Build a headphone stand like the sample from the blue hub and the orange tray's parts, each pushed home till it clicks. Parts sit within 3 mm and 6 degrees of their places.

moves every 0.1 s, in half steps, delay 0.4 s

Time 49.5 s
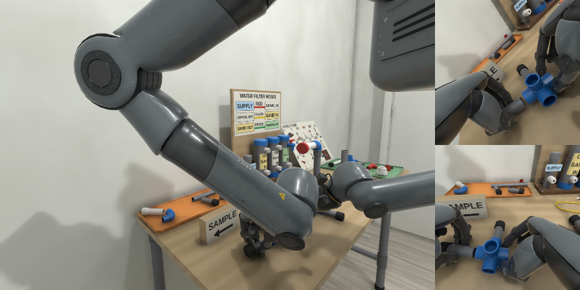C509 R545582379449582473467510594010t517528623i525565625m506544566r487542559e658520335 L525583368495600507547509412013t516468623i525438624m506438624r487458557e468485327

Rt502508498i500492498m500501498r500501499 L508500504502500496500
Rt501506499i499494498m500500499 L504500502
Rt501504499i499495499m500500501r500500501
Ri499497499m500499503r500499502
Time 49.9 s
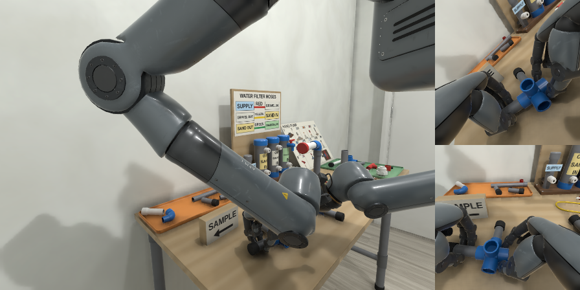C509 R545582379449582473467510594010t517528624i525565625m506544565r487542558e658520335 L527583369497600508547509412013t516468622i525438624m506438624r486458556e469487328

Rt502503499m500499504r500499503
Rt501502500i500498500m500500504r500499504
Rt501504499i500496499m500500503 L504500502
Rt501508499i499493498m500500501 L509500506
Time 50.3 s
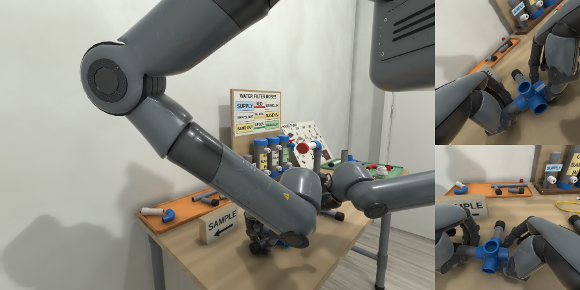C509 R545582379449582473467510594011t517527624i525565625m506544565r487542558e658520335 L528583370498600509547509412013t516468622i525438624m506438624r486458556e469487328

Rt501507499m500500498r500500498 L516500509
Rt501506499i499495499 L521500512
Rt502504499 L524500513
Ri499496499m500500501r500500501 L525500515501502497500t510457476m500522488r500499500
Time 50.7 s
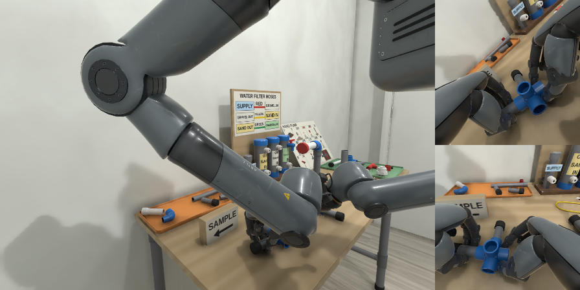C509 R545582379449582473467510594010t517527623i525565625m506544569r487541562e658520335 L529583370498600509547509412013t516468622i525438624m506438624r486458556e469487328

Rt503502500i500497499 L521500512
Rm500500502r500500502
Rt503505500i500494499 L508500504
Rt503508498i499491497m500500499r500500499 L503500501
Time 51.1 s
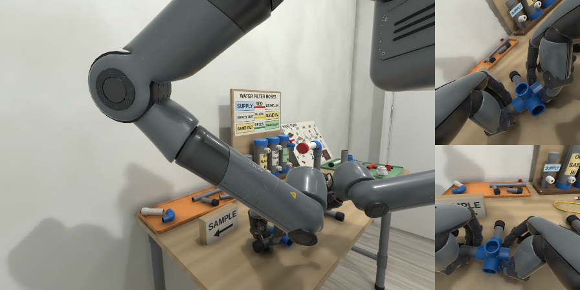C509 R546582380450582474468510594010t515528623i525565625m506544567r487541560e659520335 L532583372497600509547509412013t514468622i525438624m506438624r486458556e471489329

Rt503509498i499490497m500500497r500500497 L492500496
Rt503506499i499492498 L483500490
Rt503506499m500500497r500501498 L482500488
Rm500501498r500501498 L485500489e494488499
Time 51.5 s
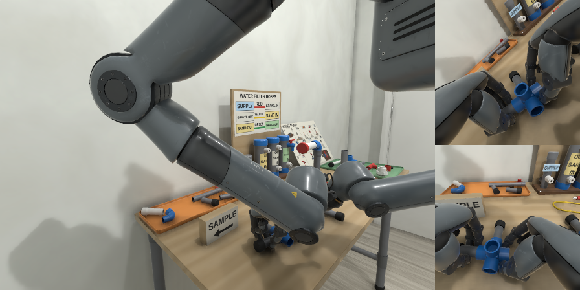C509 R546583380450582474468510594010t516528624i525566625m506544569r487541561e659520335 L531583372498600509547509412013t515468622i525438624m506438624r486457556e471489329

Rt501506499i499494499r500501499 Lt510457476
Rt500505499i499495499m500500501r500500501 L494502499
Rt500504499i500496499m500499502
Rt500503499m500499503r500499503
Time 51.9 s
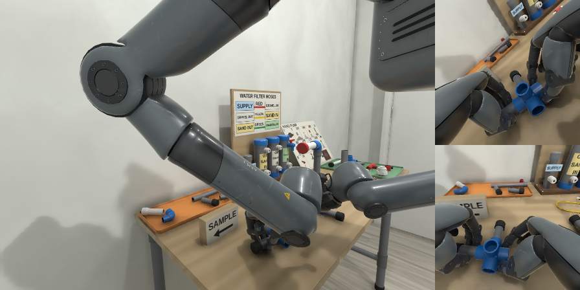C509 R544582379449582473467510594010t518528624i525565625m506544565r487542558e658520335 L528583370499600509547509412014t516468623i525438624m506438624r486457556e469486328

Rt500502499i499497499m500500503r500499503
Rm500500504r500499503 Le500508478
Rt500502500i500497499r500499503 Le499516457
Rt500504500i499495499 Le501518446
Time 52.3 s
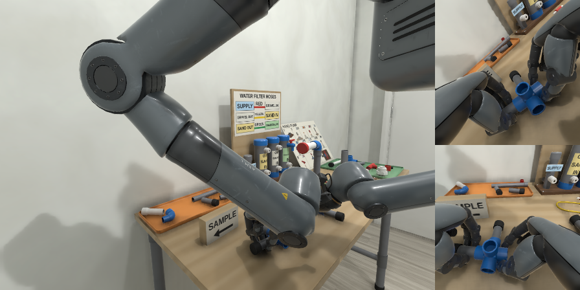C509 R544582379449582473467510594011t517528624i525566625m506544567r487542559e658520335 L528583370499600509547508412014t517468623i525438624m506439624r486457556e468486328

Rt500507499i499492498m500500499r500500499 Le504520443
Rm500500497r500500497 Le507520444
Rt500505499i499494499 Le510520444
Rt500503499i499496499r500501498 Le513518442
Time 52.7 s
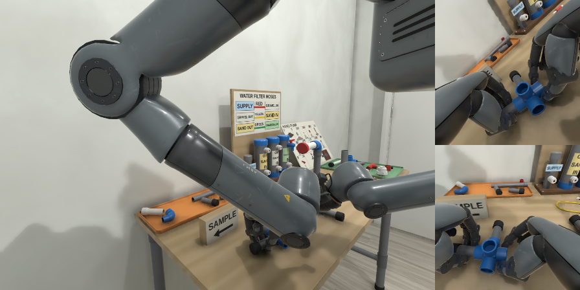C509 R545582379449582473467510594011t517527624i525566625m506544570r487541563e658520335 L528583370499600509547508412014t517468623i525438624m506439624r486457556e468489321

Rt500501500i500498500m500500501r500501500
Rt500499500i500500499r500500502 Le505506482
Ri500501500 L498500501
Rt500498500i500502500 L501500502
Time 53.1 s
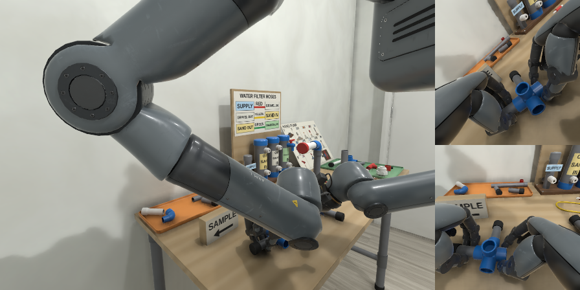C509 R545582379449582473467510594010t517528624i525566625m506544568r487541560e658520335 L528583370499600509546508412013t517468623i525438624m506439624r486457556e470493309

R504494502t500498500i500502500 L504500502
R508486504t500496500i500503500 L505500504
R515472507502500499500t500494500i500506500m500500503r500500502e523488518
R522460511502500496500m500500504r500499503e530484523 L502500503500504500500
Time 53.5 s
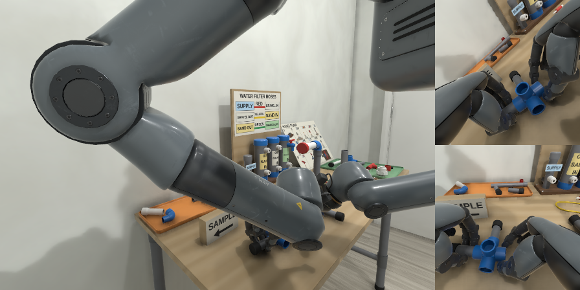C509 R545582379449582473467510594012t517527624i525568625m506544569r487541562e658520335 L528583370499600509547509412013t517468623i525438624m506439624r486457556e471493306

R525454515503500493500i500502500m500500505r500499504 L499500506500514500500
R522452511503500493500 L497500509501526502500
R517460507504500492500 L494500516500540500500
R511472505504500492500m500500501 L496498522500554500500
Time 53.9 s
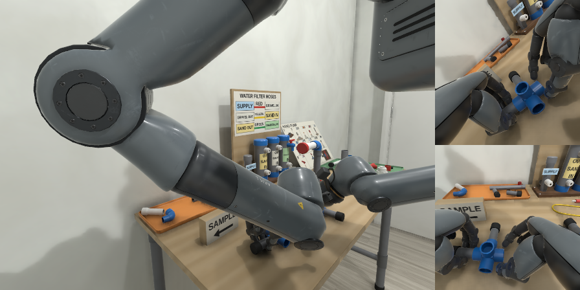C509 R548577381450583474467509594021t517521624i526574625m506544571r487541564e663518338 L529583371499600509546509411013t517468623i525438624m506439624r486457556e471494307

R504486502i500499500 L498498526500562500500e473446531
R501496502501500497500 L499498527500564500500e477448533
L502498528499564498500e483458529
L505498528499564498500e489468527
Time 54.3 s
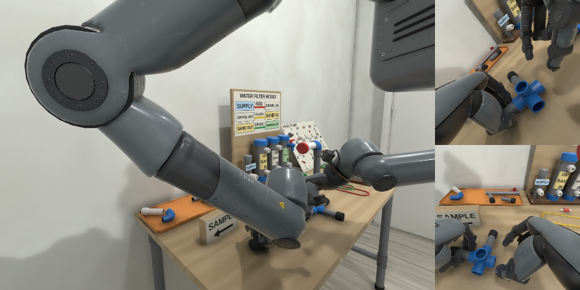C509 R552568383455586477468509594022t517520624i526574625m506544574r487540566e667516340 L528583374501600509518509402013t518468623i525437624m506440624r486457556e467487310

L509498528502564499500e494480523
L513498525502564499500e501498512
L514500524499566498500
L515502521497564499500
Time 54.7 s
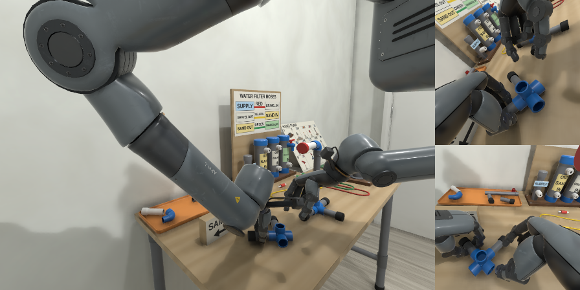C509 R552568383456587477468509594021t517520624i526573625m506544575r487540566e667515341 L529583380505600507471509405013t518468623i525437624m506440624r486457556e463478317

L513502518498560501500
L517500517500554500500
L515502514500542500500
L511502509500528500500
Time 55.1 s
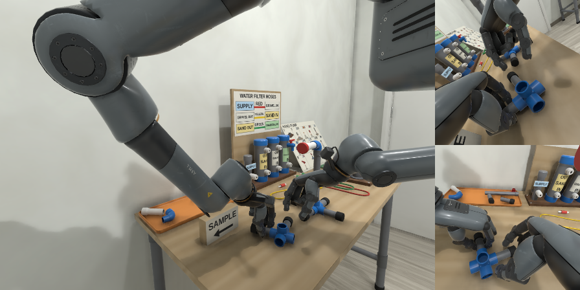C509 R552568383456587477468509594021t517520624i526573625m506544575r487540566e667515341 L532583384508600504430509429013t518468623i525437624m506440624r486457556e465482316

L506502505500516500500t506457476m500520489
hold
hold
Rt500501500i500498500 Lt505460480i498522491m500518490
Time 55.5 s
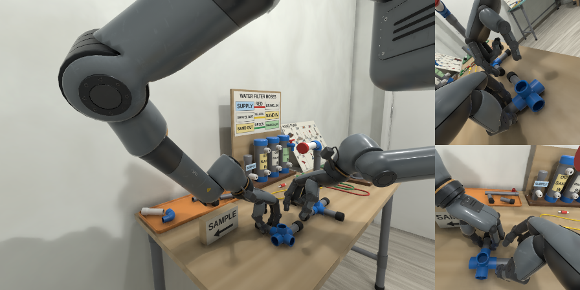C509 R552568383456587477468509594021t517520624i526573625m506544575r487540566e667515341 L535583387509600501410509457013t519468623i525437624m506440624r486457556e468488319

Lt502481493i499510497m500508496
Lt500501500i500499500m500500501
Lm500499500
Lt500501500i500499500m500499500
Lt500501500i500498500m500498499
Lt500503500i500496500m500496500
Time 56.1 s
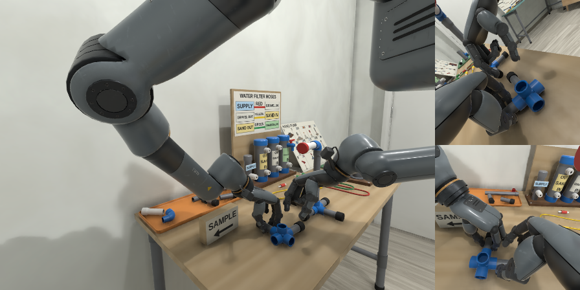C509 R552568383456587477468509594020t517521624i526571625m506544575r487540566e667515341 L535583387509600501410509458017t518470623i525436625m506439625r486457556e468488320

Lt499508500i501491500m500490500r500502504
Lt499508500i501494500m500492500r500503506
Lt499508500i500497500m500495500r500502507
Lt499505501r500500506
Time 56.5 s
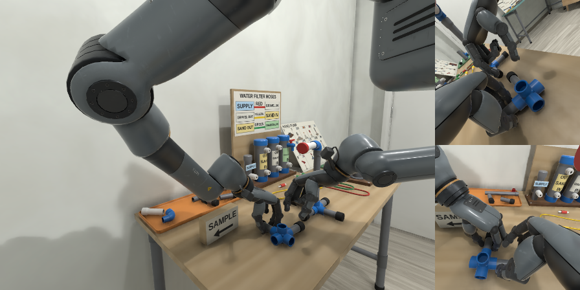C509 R552568383456587477468509594020t517521624i526571625m506544575r487540566e667515341 L535583387509600501410509458020t518472623i525434625m506436624r486457556e468488320

L500500500i500501500r500500504
Lt499502501
L500498500
L499496498t499501500r500500501
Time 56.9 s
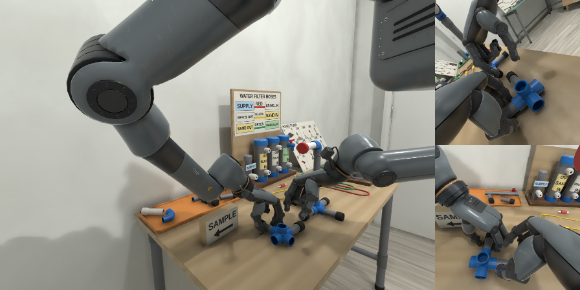C509 R553568383456587477468509594020t517521624i526571625m506544575r487540566e667515341 L535583387509600501410509458035t517479623i526428625m506429624r487459564e468488320

L498482501t499499500
L497466502500504500500t500498500
L491448508500514500500t500497500
L483436514501526502500
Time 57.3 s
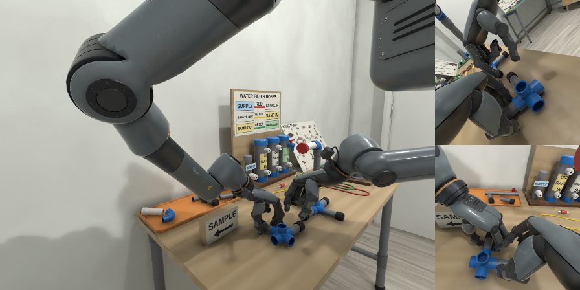C509 R552568383456587477468509594020t517521624i526571625m506544575r487540566e667515341 L535582387509600501410509458036t516481624i526429625m506429624r487460566e468488320

L476438524502538503500
L473448531502550503500
R499508503500496500500 L469460536501556504500
R496520505500488500500 L467470537501558504500
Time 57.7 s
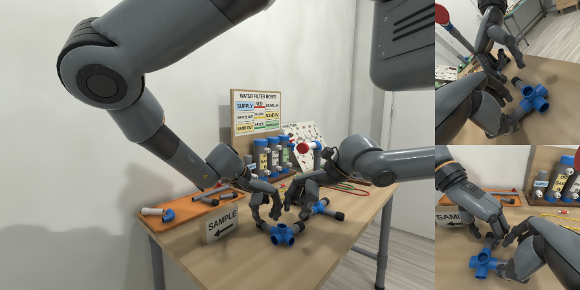C509 R552568383456587477468509594020t517521624i526571625m506544575r487540566e667515341 L532570390508600501405508471033t516478624i526429625m506429624r487460567e465481322

R491534504500484500500 L467476537502560506500
R486544500500486500500 L469480536502560506500
R484544494500492500500 L469484536502558506500
R483536490 L466488536502558506500
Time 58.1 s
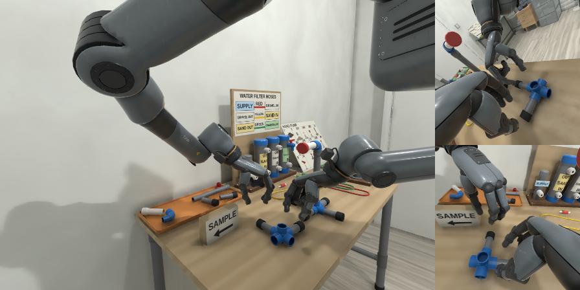C509 R552570383457587475465509593020t517521624i526571625m506544575r487540566e667515342 L526563396506600500400506507033t516478624i526429625m506429624r487460567e466479332

R488526489e483508497 L468490534502560506500
R489516491e488504501 L469492536502560506500
R491506494e491504497 L470494538502560506500
R495502496e495504496 L469496536502560506500
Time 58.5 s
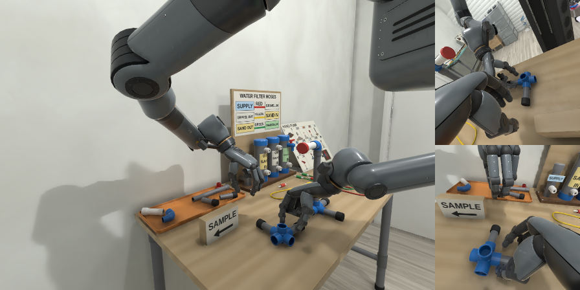C509 R549579382459587472458509590020t517521624i526571625m506544575r487540566e662516343 L519559404502600501413501549033t516478624i526429625m506429624r487460567e472479345

Re499502498 L468498534503560508500
R499500498 L468502534505558507500
L469504536503558505500
L468506534502560506500
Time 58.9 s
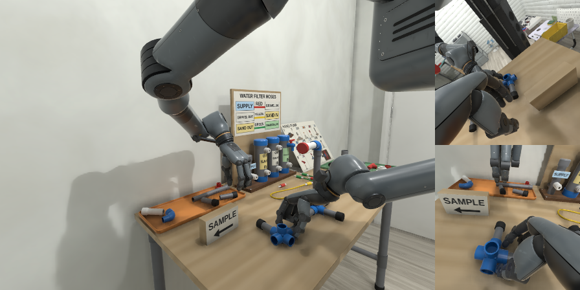C509 R547581381459587473458509590020t517521624i526571625m506544575r487540566e660517343 L512557412499600502443498582033t516478624i526429625m506429624r487460567e479478357

L468510534503560508500
L466512536505560507500
L468516534505560507500
L468522534505560507500
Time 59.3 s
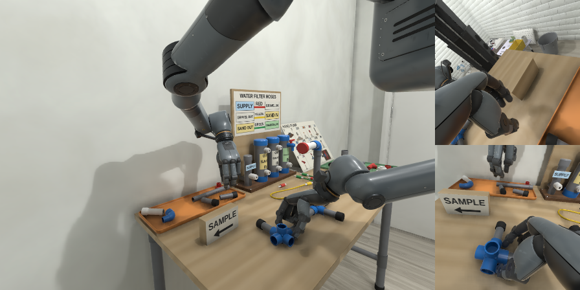C509 R547581381459587473458509591020t517521624i526571625m506544575r487540566e660517343 L504558421498600506489494599033t516478624i526429625m506429624r487460567e487476366

L470530533505556507500
L473534531502550506500
L478532525502540506500
L486526515502528503500
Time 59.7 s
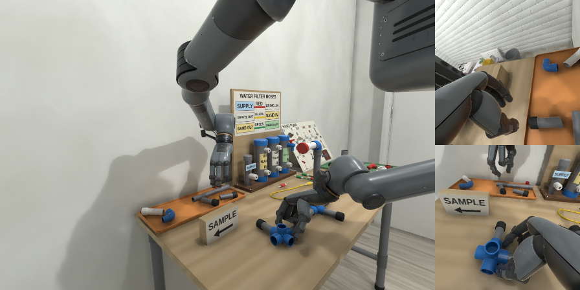C509 R547581381459587473458509591020t517521624i526571625m506544575r487540566e660517343 L497561428497600509528492596033t516478624i526429625m506429624r487460567e493474372

L493516507503516501500
hold
hold
Rt500502500i500497500 L497508499501500502500
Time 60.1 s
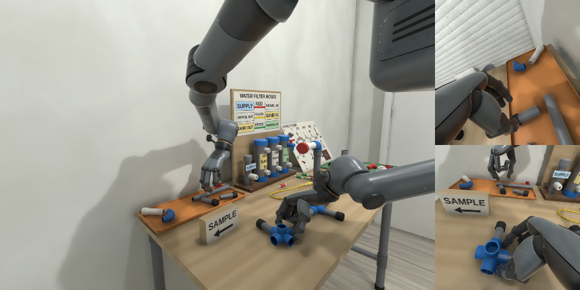C509 R547581381459587473458509591020t517521624i526571625m506544575r487540566e660517343 L493567433498599511556492583033t516478624i526429625m506429624r487460567e497476374

Rt500506500i499494500 L497516499
L497526499501500502500
Rt500502499i500497499 L496534501
Rt502517495i499483494m500500498r500501499 L497538502
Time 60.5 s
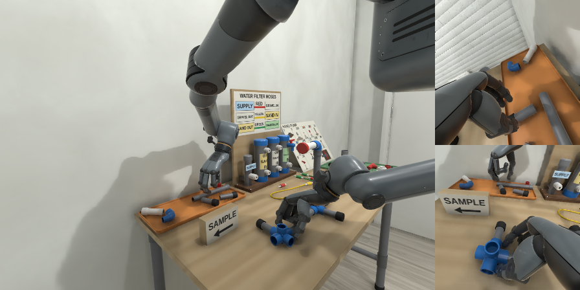C509 R547581381459587473458509591019t517521624i526570625m506544575r487540566e660517343 L492569434498599512558491581033t516478624i526429625m506429624r487460567e497476374

Rt502523493i498477491m500500497r500500497 L498536504501500502500
R500502500t501515496i499486495 L499532503
R500504500t502512497i499488496m500500497r500500497 L499526503
Rm500500497r500500497 L499516503
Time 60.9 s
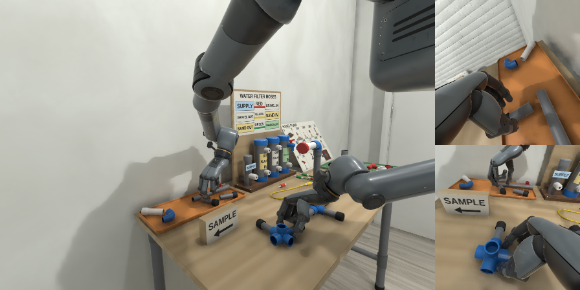C509 R547581381459587473458509591011t517526623i525564625m506544574r487540566e660517343 L491576434497599512558491581033t516478624i526429625m506429624r487460567e502481375

Ri499489496m500500497r500500497 L498508501
Rt502512498i499490497m500500497r500500497 L498504501
hold
Rt502511498m500500497r500501497 Lm500499501
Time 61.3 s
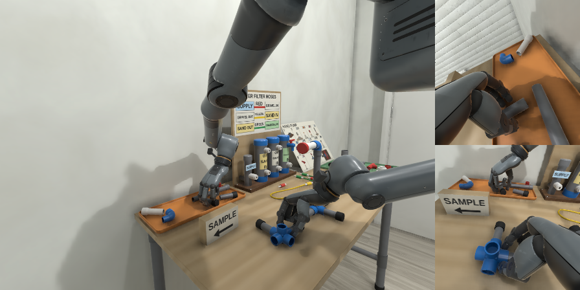C509 R546581381458587473458509591010t516527623i525563624m506544570r487540562e660517343 L491581435497599513558492581033t516478624i526429625m506429624r487460567e509485376

Rt502509498i499492498m500500497
Rt502505499i500495499m500500497 Lt500496500i500503500m500501501
Rt502503499i500496499m500501499r500501500 L500504500t500494500i500505500m500504501
Rt502502499i500497499m500500501r500501501 Lt500494500
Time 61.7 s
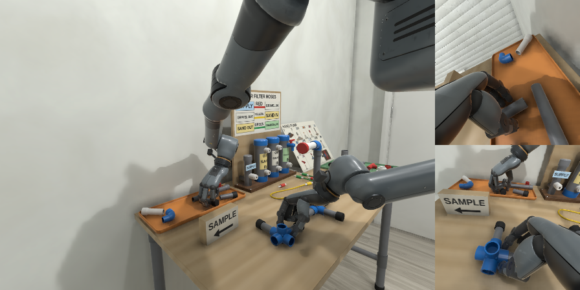C509 R546581381458587473458509591010t516527623i525563624m506544567r487540559e660517343 L491581435496599513558492581032t516478624i526429625m506429624r487460567e510485376

Ri500498499m500500503r500500502 Lt500495500i500505500m500504501
Rt501503499i500497499m500500503r500500503 Lt500495500i500505500m500504500
Rt501507499i500493498 Lt500495500i500505500m500504500
Rt501512497i499488496r500500501 Lt500499500i500501500m500504500
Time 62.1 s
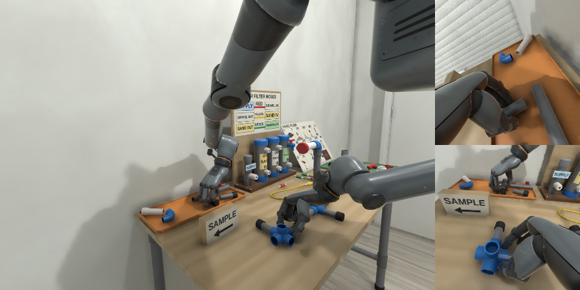C509 R547581381458587473458509591011t517526623i525564625m506544565r487542558e660517343 L491581435496599513558492581024t516473624i525433625m506433624r487460567e510485376

Rt502520495i499481493m500500499r500500499 Lt501490497i500505499m500503499
Rm500500497r500501497 Lt504472488i499513495m500511495r500500498
Lt506457478i498522491m500518491r500500497
Rt503517495i499484494m500500497r500501498 Lt507455474i498525489m500521489
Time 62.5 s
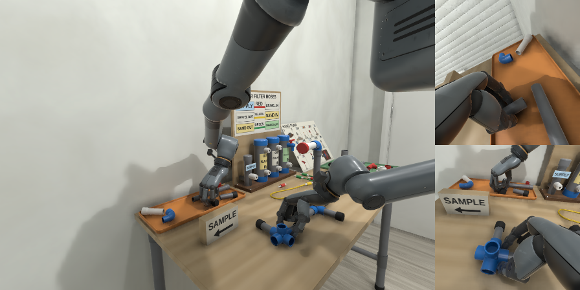C509 R546581381458587473458509590011t517527623i525564624m506544568r487542561e660517343 L491581435496599513558492581018t516470624i525436625m506436624r487460567e510485376

Rt503515496i499486495 Lm500522489r500500497
Rt503513497i499487496r500500499 Li498525489r500500497
Rt502512497i499488496m500501499
Rt502511498i499489497 Lr500500497
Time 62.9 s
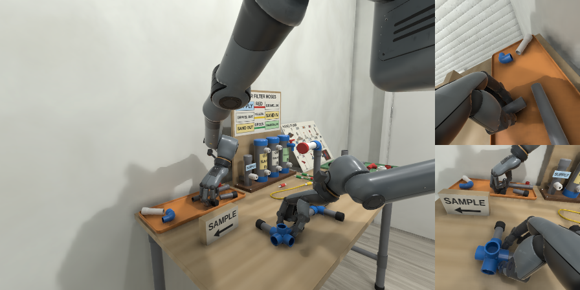C509 R546581381458587473458509591009t516527623i525563624m506544565r486543558e660517343 L491582435496599513558492581014t515467623i525437625m506437624r487459564e510485376

Rt502510498i499490497
hold
Rt502508498i499492498 Lt509457475r500499497
Rt502507498i500493498
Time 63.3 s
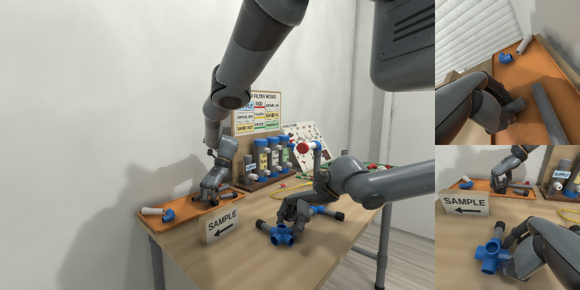C509 R546581381458587473458509591011t516527623i525563624m506545563r486543557e660517343 L491582435496599513558491581013t515466623i525437625m506437624r487459560e510485376

Rt502506499
Rt501505499i499495498m500500501
Rt501507499i499494498 L500496500i498526489r500499499
Rt501508498i499493498 L502484499500498500500
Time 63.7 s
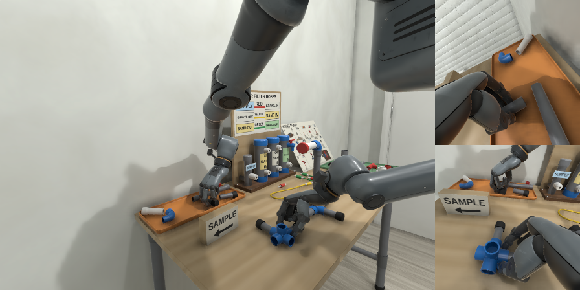C509 R546581381458587473458509591011t517527623i525564625m506545563r486543557e660517343 L491582435496599513558491581013t516466623i525437625m506437624r487459557e510485376

Rt502512497i499489497 L502466496500494500500
Rt502514496i499487496 L503450493500488500500
Rt502514497 L506442488500478500500
Rt502513497m500500499 L509440482498466501500
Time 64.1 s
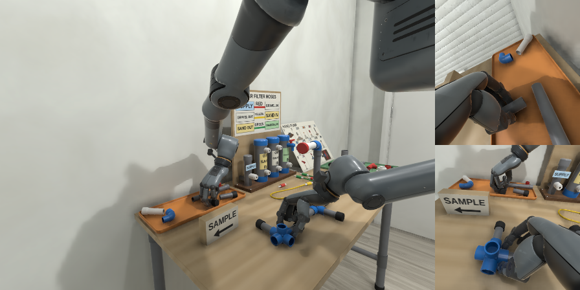C509 R546581381458587473458509590011t517526623i525563624m506545564r486543557e660517343 L491580435496599513557492581013t516466623i525437625m506437624r486458556e508484375

Rt502512497i499488496 L513450476498454501500
Rt502511498i499490497 L515460473497444499500
Rt502510498i499491497 L516472470497440499500
Rt502509498 L516480470498440501500
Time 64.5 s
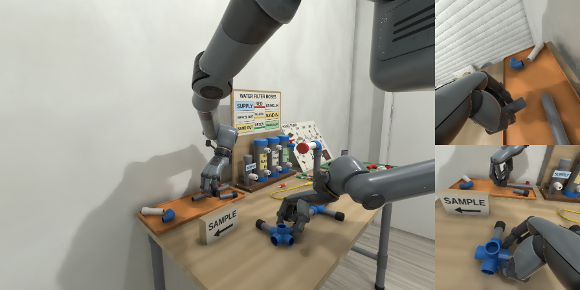C509 R546581381458587473458509590011t516527623i525563624m506545564r486543557e660517343 L492569432493599512544492590013t516466623i525437625m506437624r486458556e498477374

Ri499492498 L516484470498442501500
Rt502508498 L514486471497442499500
L516488470497442499500
Ri500493498 L516488470497442499500
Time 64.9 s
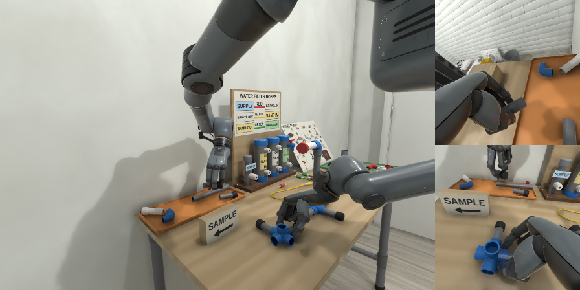C509 R546581381458587473458509590011t516527623i525563624m506545563r486543557e660517343 L496562425488599508502492600013t516466623i525437625m506437624r486458556e493476371

Rt501507499 L514490471499442498500
Ri499494498 L514492471499442498500
Rm500500501 L513492469497442499500
L514494471497442499500
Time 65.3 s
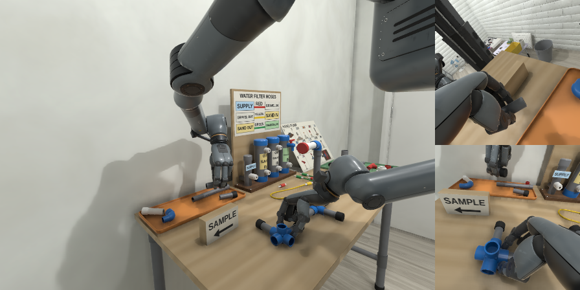C509 R546581381458587473458509590011t517526623i525563625m506545563r486543557e660517343 L499559418486599501460494591013t516466623i525437625m506437624r486458556e486477365

L514496471499442498500
L514496471499442498500
Rt502509498i499492498 L513498469499442498500
Rm500500499 L513498469499442498500
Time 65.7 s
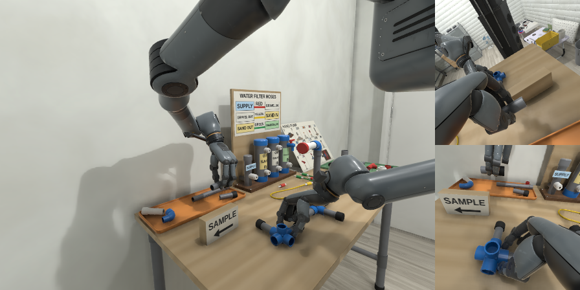C509 R546581381458587473458509590011t516526623i525563624m506545564r486543557e660517343 L502557412487599493425494565013t516466623i525437625m506437624r486458556e478478356

L513500469499442498500
Rt502508498 L513500469499442498500
Rt501507498i499494498 L513502469501442497500
Rt501506499m500500501 L513502469501442497500
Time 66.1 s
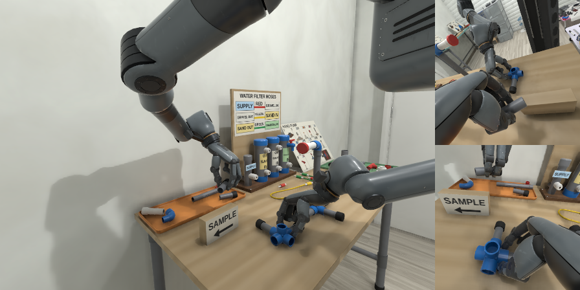C509 R546581381458587473458509590011t517527623i525563625m506545564r486543557e660517343 L505556405491599487404495527013t516466623i525437625m506437624r486458556e470476344

Rm500499501 L513504469501442497500
Rt502509498i499492498 L513506469501442497500
Rt502512497i499489497 L513506469501444497500
L513506469501444497500t510457475i498526488m500523488
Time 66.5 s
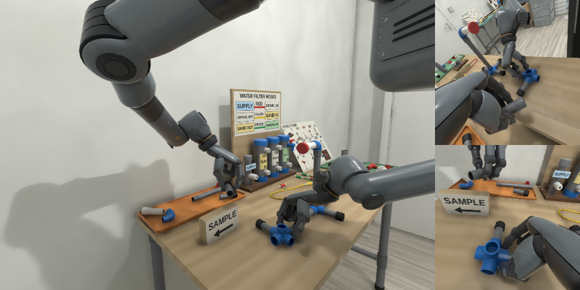C509 R546581381458587473458509590011t517526623i525563624m506545563r486543557e660517343 L508556398498599484402496483013t516466623i525437625m506437624r486458556e463471330

Rt502511498i499490497 L513508466501442497500
Rt502509498i499491497m500501499 L513510466501442497500
Rt502508499i500492498 L514510468501442497500
Rt502507499i500494499 L516512470502444499500
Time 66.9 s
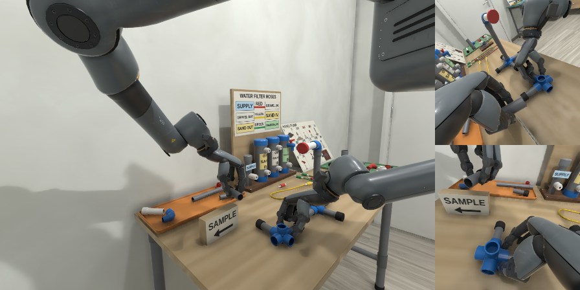C509 R546581381458587473458509590010t517527623i525563625m506544564r486543557e660517343 L511557391507599485418497443013t516467623i525437625m506437624r486458556e460463319

Rt501506499 L515512473502450499500
Rt501505499i499495499m500499501r500500501 L513510476502456499500
Rt501503499i500497499m500499503r500499502 L510510476502456499500
Ri500498499m500499504r500499503 L511512473502448499500
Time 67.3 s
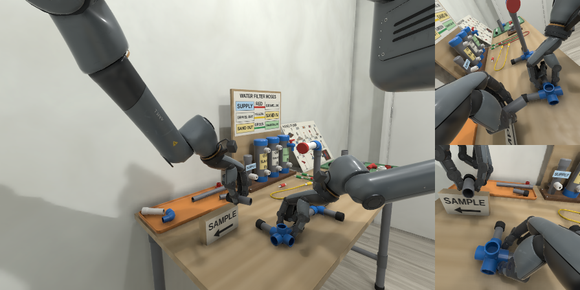C509 R546581381458587473458509590011t517526623i525564625m506545563r486543557e660517343 L515560383514599491454498411013t518467623i525437625m506438624r486458556e459454314

Rt501502500m500499504r500499503 L510518466502444499500
Rt501504500m500500504r500499503 L512522465500444500500t506457475m500520489
Rt501507499i499494498m500500502 L515526465500442500500
Rt501511498i499490497m500500499r500500499 L516532467503442501500
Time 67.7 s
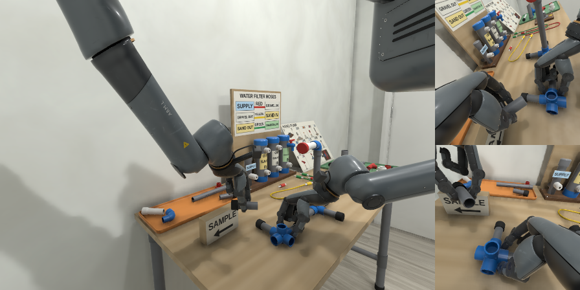C509 R546582381458587473458509590012t517526623i525564625m506544566r487542559e660517343 L518562379518598496485499401013t518467623i525437625m506438624r486458556e459450317

Rt501510498m500500497r500501498 L517540469503446501500
Ri499491498r500501497 L518548470503452501500
Rt501508498i499492498m500500497 L517554476500462500500
Ri499493498r500501498 L519552485500476500500
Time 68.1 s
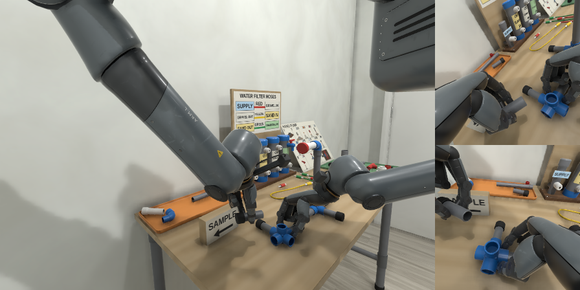C509 R546582381459587473458509590010t517527624i525563624m506544568r487541560e660517343 L521569371518598506533500406013t517467623i525437625m506438624r486458556e459461315

Rt501505499i499495499m500501498 L516544491500488500500
Rt501504499i499496499m500501500 L513532494
Rt501503499i500497499m500500502r500499502 L508518497
Ri500498499m500499503r500499503 L504508499
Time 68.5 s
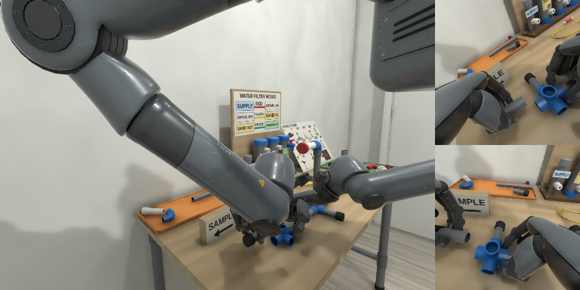C509 R546582381459587473458509591010t517527623i525564625m506544565r487542558e660517343 L524578367516598511554500416013t517467623i525437625m506438624r486458556e463479312

Rm500499504r500499503
Rt501506499i499495499r500499502
Rt501511498i499490497m500500501
Rt502517496i499484495m500501498r500500499
